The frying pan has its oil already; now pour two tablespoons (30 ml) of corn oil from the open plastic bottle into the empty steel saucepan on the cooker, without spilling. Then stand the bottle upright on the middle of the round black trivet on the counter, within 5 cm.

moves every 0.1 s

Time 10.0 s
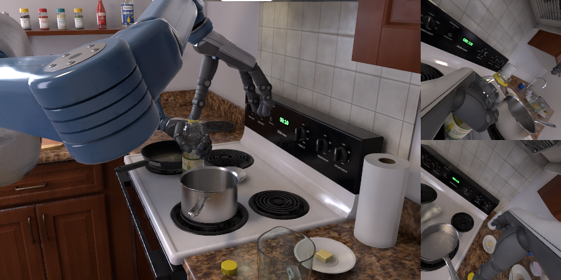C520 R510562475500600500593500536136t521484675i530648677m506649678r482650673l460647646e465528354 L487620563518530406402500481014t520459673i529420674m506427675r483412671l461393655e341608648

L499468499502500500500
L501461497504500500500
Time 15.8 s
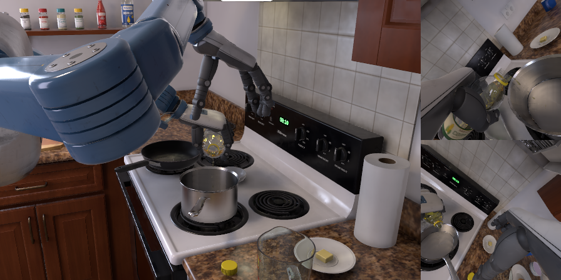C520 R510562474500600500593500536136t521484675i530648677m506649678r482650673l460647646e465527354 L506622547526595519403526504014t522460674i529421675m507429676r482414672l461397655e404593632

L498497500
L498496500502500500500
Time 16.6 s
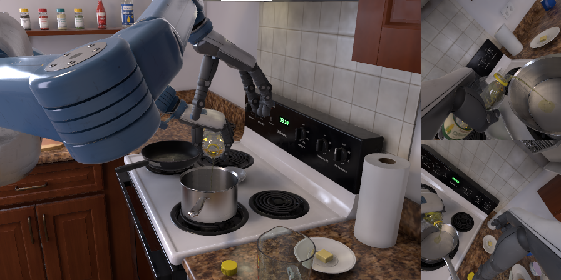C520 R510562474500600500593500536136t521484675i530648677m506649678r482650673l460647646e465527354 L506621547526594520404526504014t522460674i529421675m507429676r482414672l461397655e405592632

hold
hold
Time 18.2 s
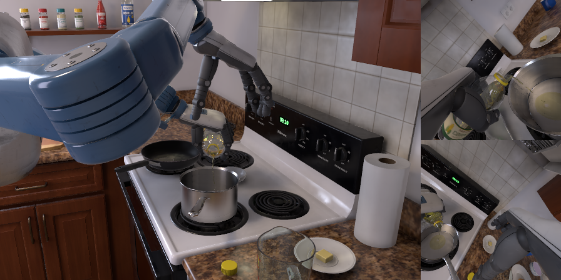C520 R510562474500600500593500536136t521484675i530648677m506649678r482650673l460647646e465527354 L506621546526594520404526504014t522460674i529421675m507429676r482414672l461397655e405592632

hold
hold
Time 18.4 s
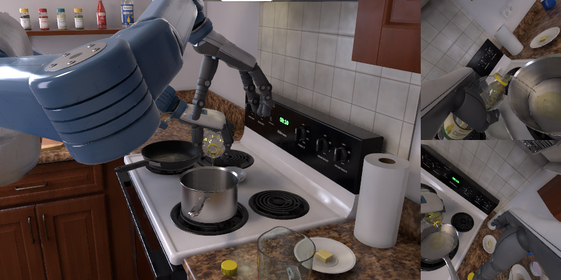C520 R510562474500600500593500536136t521484675i530648677m506649678r482650673l460647646e465527354 L506621546526594520404526504014t522460674i529421675m507429676r482414672l461397655e405592632

hold
hold
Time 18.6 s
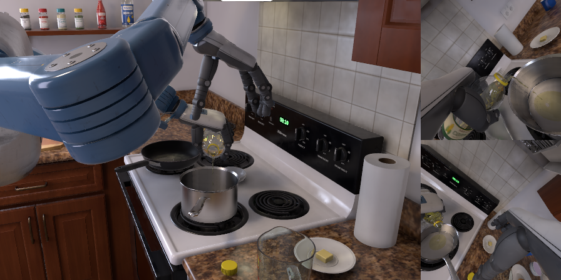C520 R510562474500600500593500536136t521484675i530648677m506649678r482650673l460647646e465527354 L506621546526594520404526504014t522460674i529421675m507429676r482414672l461397655e405592632

hold
hold
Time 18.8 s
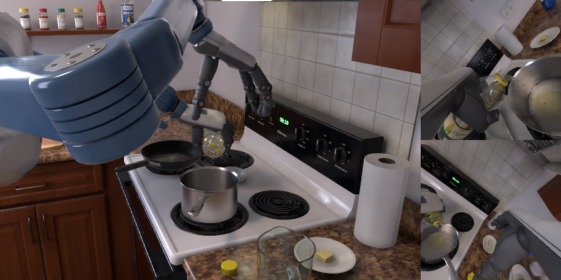C520 R510562474500600500593500536136t521484675i530648677m506649678r482650673l460647646e465527354 L506621546526594520404526504014t522460674i529421675m507429676r482414672l461397655e405592632

hold
hold
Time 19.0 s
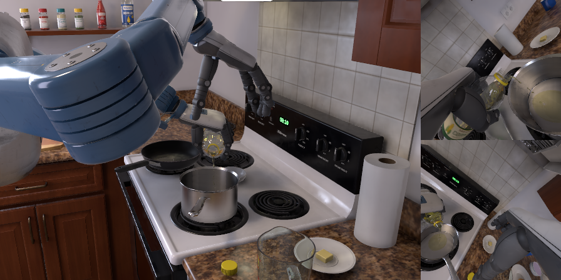C520 R510562474500600500593500536136t521484675i530648677m506649678r482650673l460647646e465527354 L506621546526594520404526504014t522460674i529421675m507429676r482414672l461397655e405592632

hold
hold
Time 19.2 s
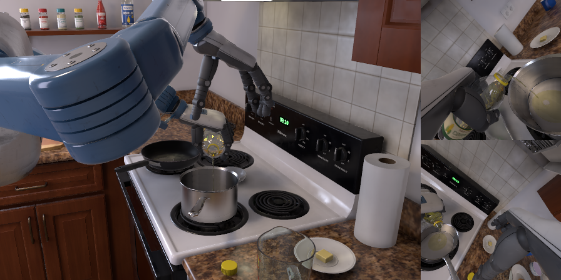C520 R510562474500600500593500536136t521484675i530648677m506649678r482650673l460647646e465527354 L506621546526594520404526504014t522460674i529421675m507429676r482414672l461397655e405592632

hold
hold
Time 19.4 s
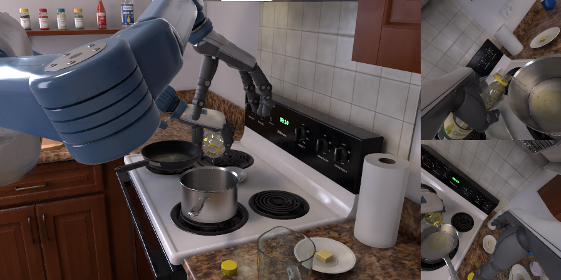C520 R510562474500600500593500536136t521484675i530648677m506649678r482650673l460647646e465527354 L506621546526594520404526504014t522460674i529421675m507429676r482414672l461397655e405592632

hold
hold
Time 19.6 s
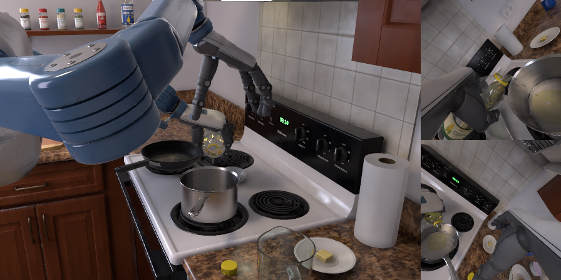C520 R510562474500600500593500536136t521484675i530648677m506649678r482650673l460647646e465527354 L506621546526594520404526504014t522460674i529421675m507429676r482414672l461397655e405592632

hold
L499498500500500501500
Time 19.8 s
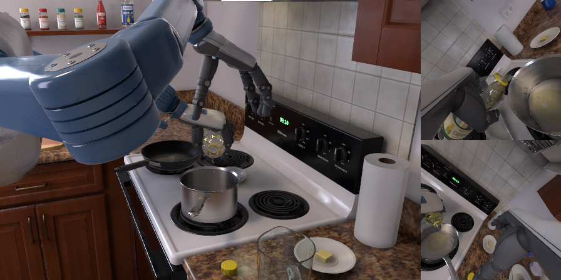C520 R510562474500600500593500536136t521484675i530648677m506649678r482650673l460647646e465527354 L506621546526594520403526504014t522460674i529421675m507429676r482414672l461397655e405592632

L499501500497500501500
L498503500493500501500
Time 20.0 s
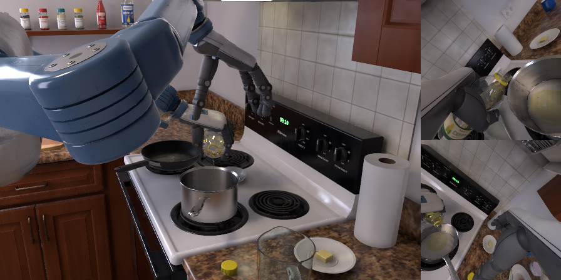C520 R510562474500600500593500536136t521484675i530648677m506649678r482650673l460647646e465527354 L506622546525595517403525503014t522460674i529421675m507429676r482414672l461397655e404592632

L498505500488500500500
L498504502485500500500
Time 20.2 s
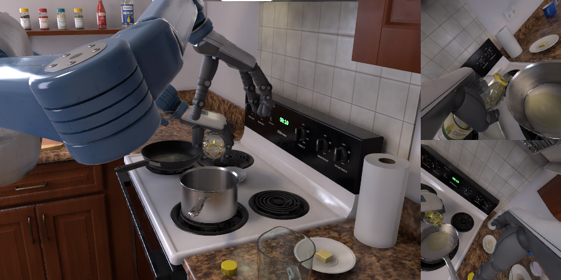C520 R510562474500600500593500536136t521484675i530648677m506649678r482650673l460647646e465527354 L506624545525597507403525501014t522460674i529421675m507429676r482414672l461397655e401594634

L498500505484500501500
L498495507483500501500e479504513
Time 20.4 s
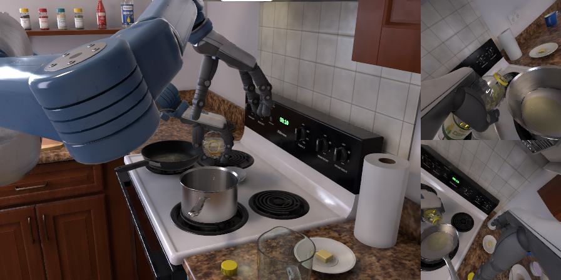C520 R510562474500600500593500536136t521484675i530648677m506649678r482650673l460647646e465527354 L506624546524597495403524498014t522460674i529421675m507429676r482414672l461397655e396597636

L499492508484500501500e480502513
L499492506485500501500e482502512
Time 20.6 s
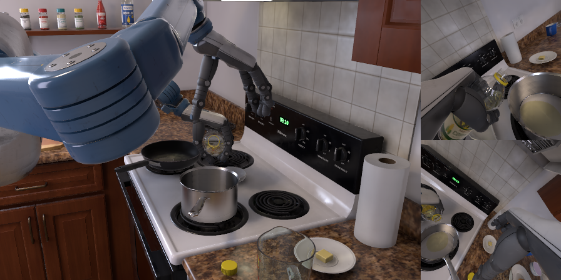C520 R510562474500600500593500536136t521484675i530648677m506649678r482650673l460647646e465527354 L506623546523596483403522495014t522460674i529421675m507429676r482414672l461397655e392597639

L499492504488500500500e487502507
L498494503492500500500e491502505
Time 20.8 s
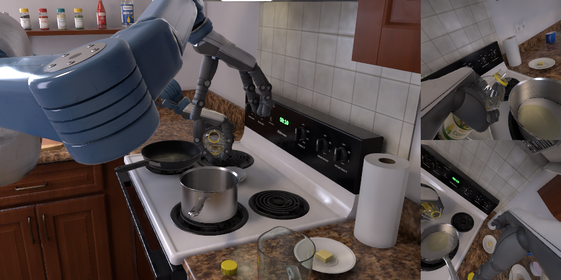C520 R510562474500600500593500536136t521484675i530648677m506649678r482650673l460647646e465527354 L506622546523594475403522494014t522460674i529421675m507429676r482414672l461397655e389598640

Le497500502
L498497501500499500500
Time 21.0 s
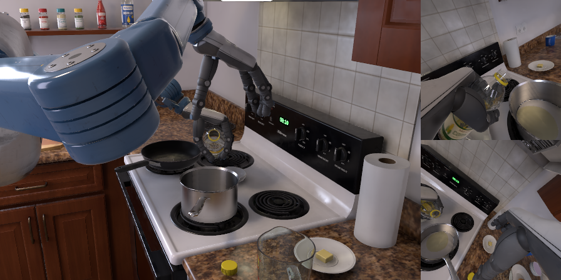C520 R510562474500600500593500536136t521484675i530648677m506649678r482650673l460647646e465528354 L506621547523593472403521493014t522460674i529421675m507429676r482414672l461397655e387598641

hold
hold
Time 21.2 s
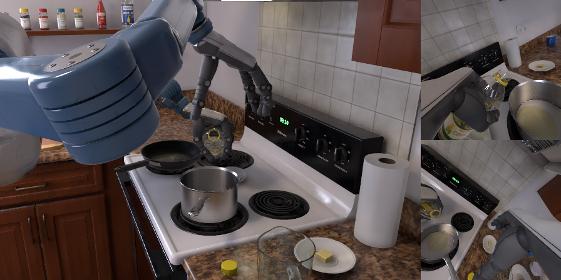C520 R510562474500600500593500536136t521484675i530648677m506649678r482650673l460647646e465527354 L506621547523593472403521492014t522460674i529421675m507429676r482414672l461397655e387598641

L499497501
L499497501502500500500
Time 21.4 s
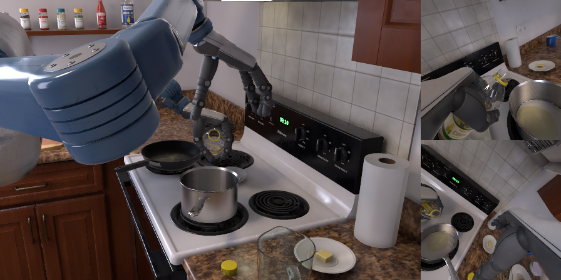C520 R510562474500600500593500536136t521484675i530648677m506649678r482650673l460647646e465527354 L506621547523593473403521492014t522460674i529421675m507429676r482414672l461397655e387598641

hold
hold
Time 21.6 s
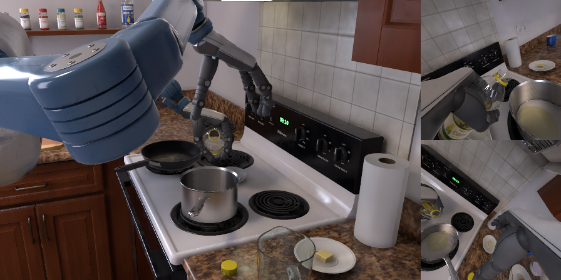C520 R510562474500600500593500536136t521484675i530648677m506649678r482650673l460647646e465527354 L506621547523594473403521492014t522460674i529421675m507429676r482414672l461397655e387598641

L498496501499500500500
L498495501496500500500
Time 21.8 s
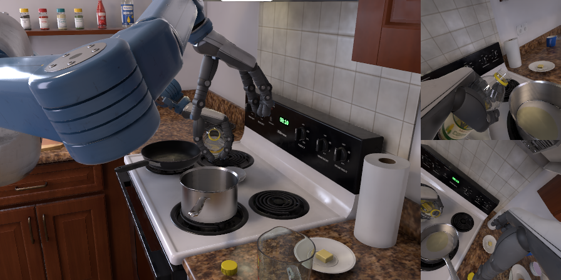C520 R510562474500600500593500536136t521484675i530648677m506649678r482650673l460647646e465527354 L506621547523593471403521492014t522460674i529421675m507429676r482414672l461397655e387598641

L498493503493500501500
L498492503490500501500
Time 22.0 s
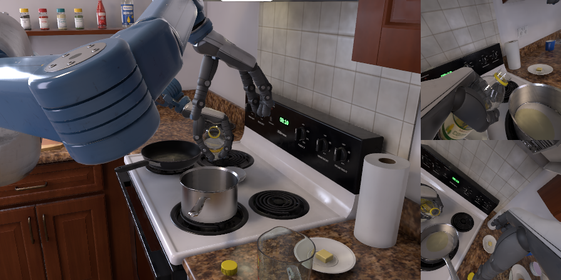C520 R510562474500600500593500536136t521484675i530648677m506649678r482650673l460647646e465527354 L506619546522591465402520490014t522460674i529421675m507429676r482414672l461397655e385598642

L499490504487500501500
L499489506485500501500
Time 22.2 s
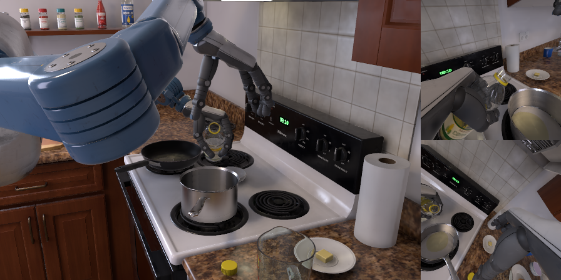C520 R510562474500600500593500536136t521484675i530648677m506649678r482650673l460647646e465527354 L506618546521587455402518489014t522460674i529421675m507429676r482414672l461397655e383599643

L499487511484498500500
L499486517484496499500e478503509
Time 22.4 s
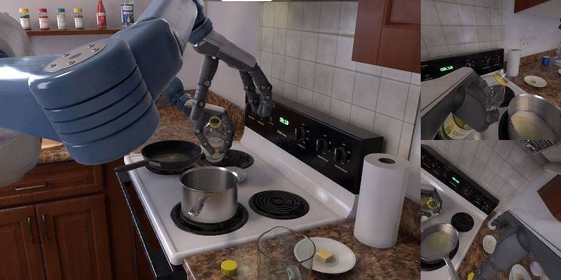C520 R510562474500600500593500536136t521484675i530648677m506649678r482650673l460647646e465527354 L506615548522580445403516485014t522460674i529421675m507429676r482414672l461397655e379600644

L500485523484494498500e476503509
L501485529485492497500e475504508
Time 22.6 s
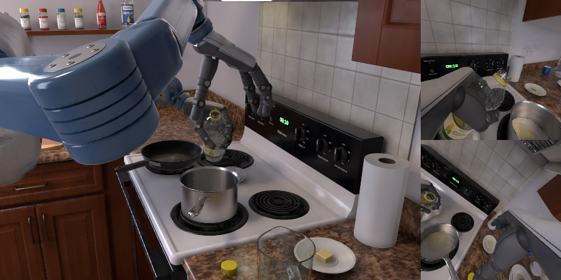C520 R510562474500600500593500536136t521484675i530648677m506649678r482650673l460647646e465527354 L507611553526573436404515478014t522460674i529421675m507429676r482414672l461397655e373600646

L502485533486490497500e474506506
L502485536486489497500e475507504
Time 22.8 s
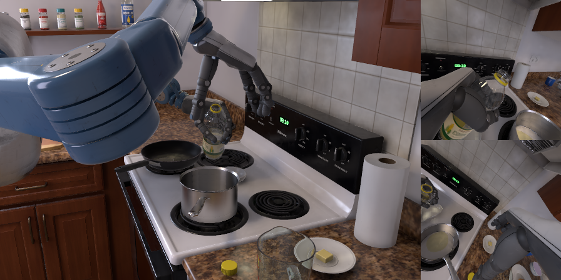C520 R510562474500600500593500536136t521484675i530648677m506649678r482650673l460647646e465528354 L508608560533564431406515469014t521460674i529421675m507429676r482414672l461397655e367602648

L502485536486489497500e477507502
L502485535487490497500e479508501
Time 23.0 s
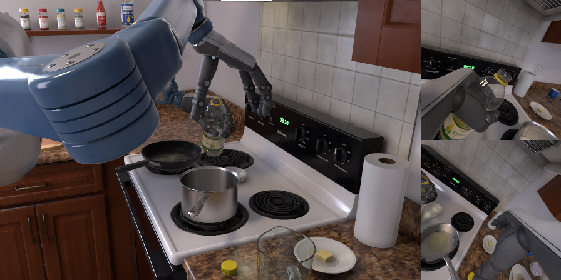C520 R510562475500600500593500536136t521484675i530648677m506649678r482650673l460647646e465528354 L509605567539556427409513460014t521460674i529421675m507429676r482414672l461397655e361603649

L502485536487489497500e481510498
L502486539487488497500e481511497
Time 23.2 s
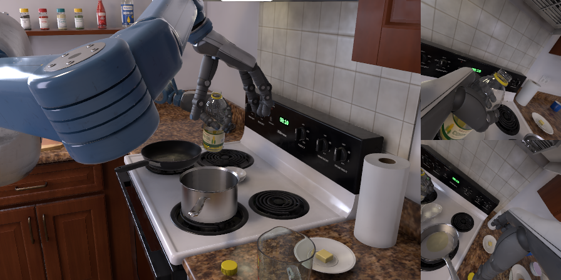C520 R510562475500600500593500536136t521484675i530648677m506649678r482650673l460647646e465528354 L511602575547547425413510452014t521460674i529421675m507429676r482414672l461397655e357605648

L503487543488488496500e482511496
L503487546489488496500e485512494
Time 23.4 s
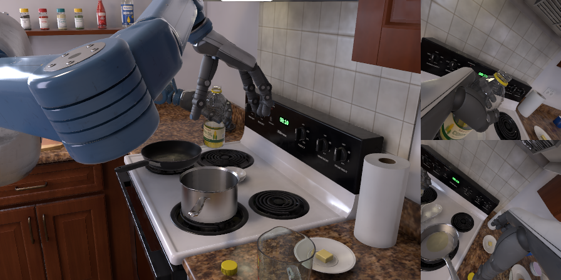C520 R510562475500600500593500536136t521484675i530648677m506649678r482650673l460647646e465528354 L512599585554539425418508444014t521460674i529421675m507429676r482414672l461397655e352607648

L503489549490487497500e487511494
L503491551491487498500
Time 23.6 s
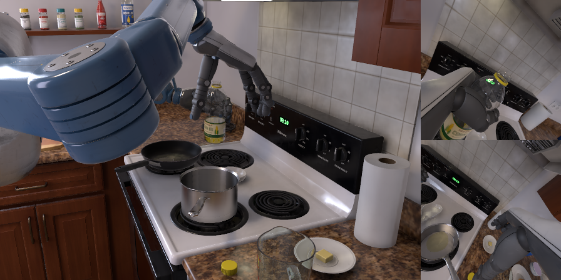C520 R510562475500600500593500536136t521484675i530648677m506649678r482650673l460647646e465528354 L513596596562532428423505436014t521460674i529421675m507429676r482414672l461397655e348609647

L503492551493488498500
L503494551495488499500
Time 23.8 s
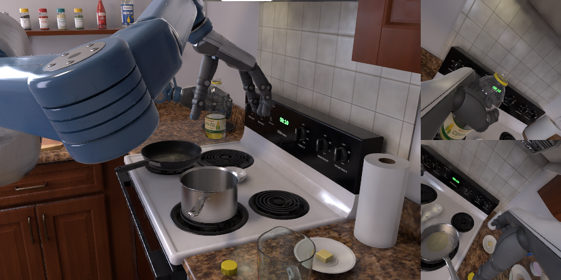C520 R510562475500600500593500536136t521484675i530648677m506649678r482650673l460647646e465527354 L514595607568527432429502430013t521459674i529421675m507429676r482414672l461397655e346611646

L503495551497488499500
L503497552498488499500
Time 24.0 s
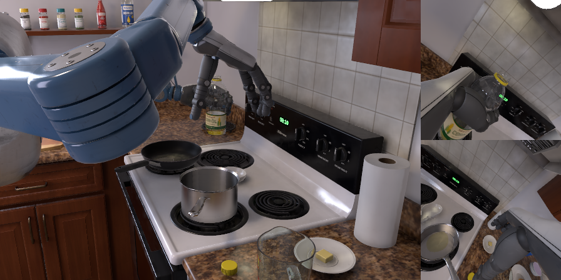C520 R510562475500600500593500536136t521484675i530648677m506649678r482650673l460647646e465527354 L516594619574525437435501424013t521459673i529421675m507429676r482414672l461397655e344612645

L502498552499489500500e501503497
L502499552500489500500e503501499
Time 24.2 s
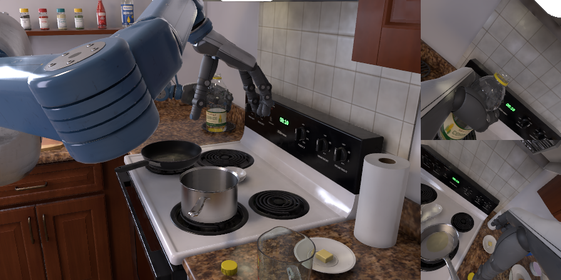C520 R510562475500600500593500536136t521484675i530648677m506649678r482650673l460647646e465527354 L517594630578524443441500419013t521459673i529421675m507429676r482414672l460397655e344613645

L502499552501489500500e506502498
L502500551501489501500e508503497
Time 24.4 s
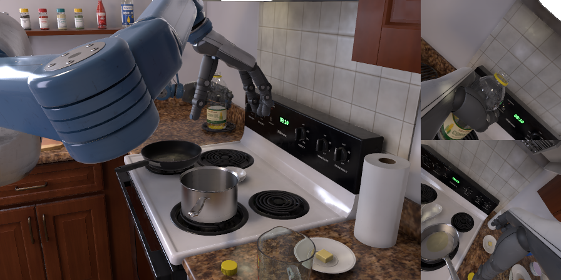C520 R510562475500600500593500536136t521484675i530648677m506649678r482650673l460647646e465528354 L517595642582523448447501415013t521459673i529421675m507429676r482414672l460397655e344613645

L503499551501489501500e510503497
L503499551501489501500t505468490e513503496
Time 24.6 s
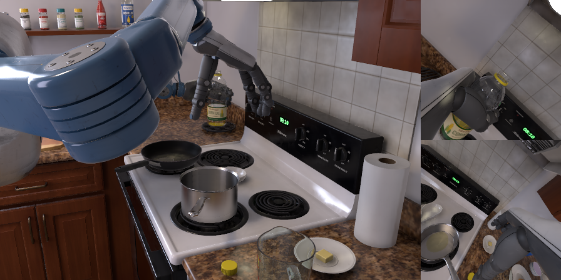C520 R510562475500600500593500536136t521484675i530648677m506649678r482650673l460647646e465528354 L519595653586524455453501412013t521459673i529421675m507429676r482414672l460397655e344613645

L503499551500489501500e514503496
L503499551500489500500e516503495
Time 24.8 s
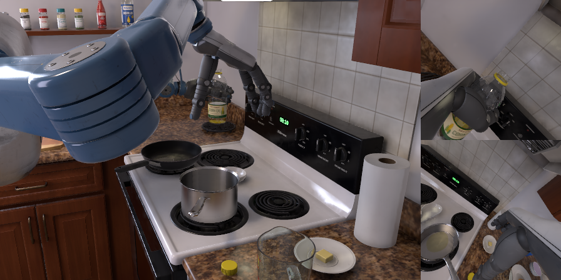C520 R510562475500600500593500536136t521484675i530648677m506649678r482650673l460647646e465527354 L519595665589523461460501409013t521459673i529421675m507429676r482414672l460397655e346613644

L503500550501489500500e518503495
L503499550501489501500e521503495
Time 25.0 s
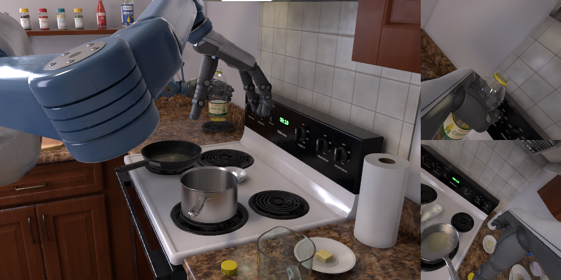C520 R510562475500600500593500536136t521484675i530648677m506649678r482650673l460647646e465527354 L521595676592523467466501406013t521459673i529421675m507429676r482414672l461397655e349613644

L503498551500488501500e523502495
L503499550500488501500
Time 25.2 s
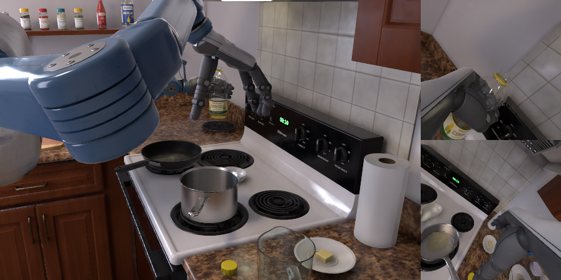C520 R510562475500600500593500536136t521484675i530648677m506649678r482650673l460647646e465528354 L521596688594523474474501404013t521459673i529421675m507429676r482414672l461397655e352613643

L503500550501489501500
L503502550501490501500
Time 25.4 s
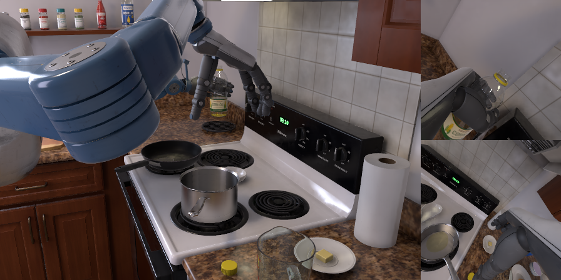C520 R510562475500600500593500536136t521484675i530648677m506649678r482650673l460647646e465528354 L522596699595523481480501402013t521459673i529421675m507429676r482414672l461397655e356613643

L504506550500491501500
L504511549500492501500e527490500
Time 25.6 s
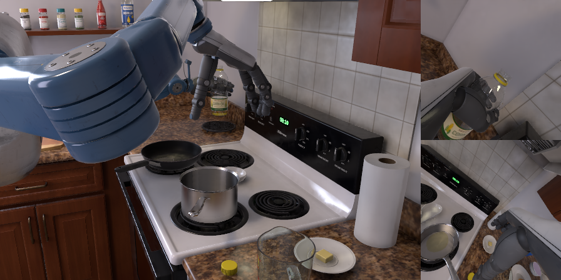C520 R510562475500600500593500536136t521484675i530648677m506649678r482650673l460647646e465528354 L523599711596523486485501401013t521459673i529421675m507429676r482414672l461397655e360611643

L503515545500493501500e524487502
L502517541501495501500e523486503
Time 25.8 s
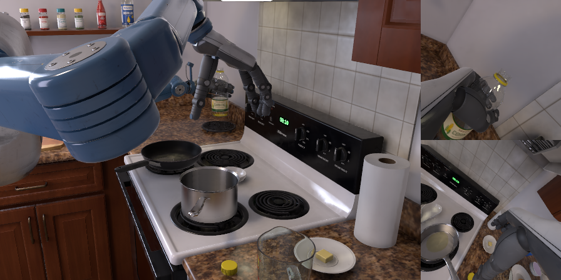C520 R510562475500600500593500536136t521484675i530648677m506649678r482650673l460647646e465527354 L524603721597523489489501401013t521459673i529421675m507429676r482414672l461397655e364608644

L501517533501496501500e521487503
L501515526e518486504
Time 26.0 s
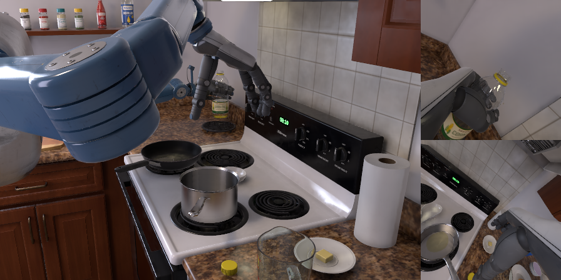C520 R510562475500600500593500535136t521484675i530648677m506649678r482650673l460647646e465528354 L525607728597523491490501400013t521459673i529421675m507429676r482414672l461397655e367605646

L501510517e516488503
L500505510e514491501
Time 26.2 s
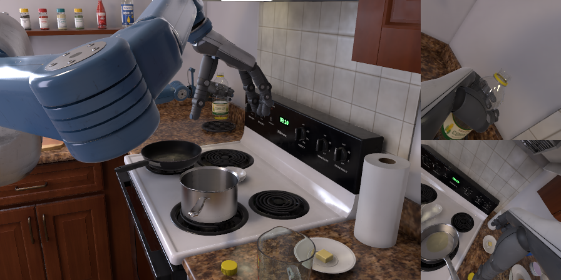C520 R509562475500600500593500536136t521484675i530648677m506649678r482650673l460647646e465528354 L525610732597523491491501400013t521459673i529421675m507429676r482414672l461397655e368602647

L500501503t506468491e511495499
Le509497499
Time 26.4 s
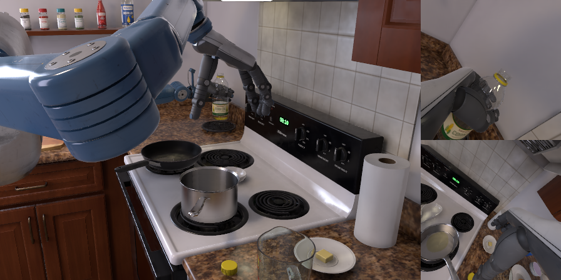C520 R509562475500600500593500536136t521484675i530648677m506649678r482650673l460647646e465527354 L525610732597523492491501400013t522459673i529421675m507429676r482415672l461397655e369602647

L499497498
hold
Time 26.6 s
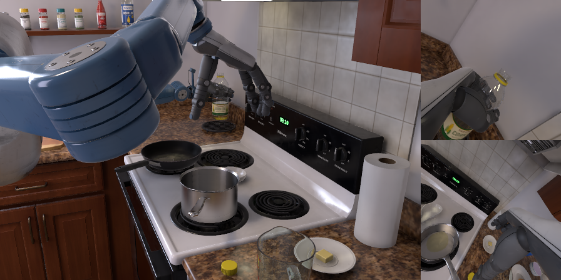C520 R509562475500600500593500536136t521484675i530648677m506649678r482650673l460647646e465527354 L525610732597523492491501400013t522459673i529421675m507429676r482415672l461397655e369602647

L499497498499500501500
hold
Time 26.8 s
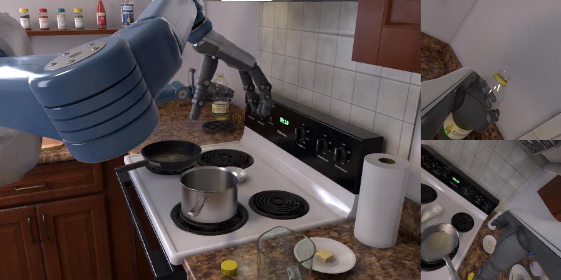C520 R509562475500600500593500536136t521484675i530648677m506649678r482650673l460647646e465527354 L525610732597523492491500400013t522459673i529421675m507429676r482415672l461397655e369602647

L499500499
L498506499
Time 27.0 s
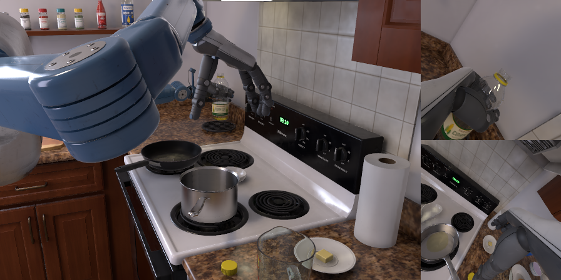C520 R509562475500600500593500536136t521484675i530648677m506649678r482650673l460647646e465527354 L525611733597523492491500400013t522459673i529421675m507429676r482415672l461397655e370601647

L497509498500500501500
L497511498
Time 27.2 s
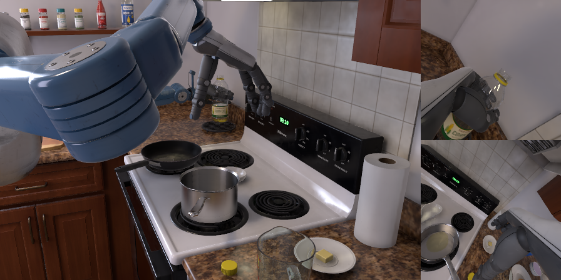C520 R510562475500600500593500536136t521484675i530648677m506649678r482650673l460647646e465527354 L525614733597523492491500400013t522459673i529421675m507429676r482415672l461397655e369602647

L497510498
L497508498
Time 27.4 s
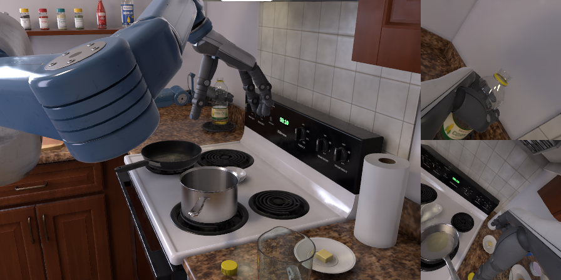C520 R510562475500600500593500536136t521484675i530648677m506649678r482650673l460647646e465527354 L524617733597523491491500400013t522459673i529421675m507429676r482415672l461397655e369603646

L497505498
L498503498
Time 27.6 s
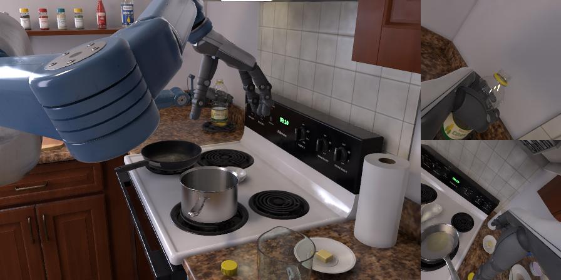C520 R509562475500600500593500536136t521484675i530648677m506649678r482650673l460647646e465527354 L524618733597523492491500400013t522459673i529421675m507429676r482415672l461397655e369603646

L498501498
hold
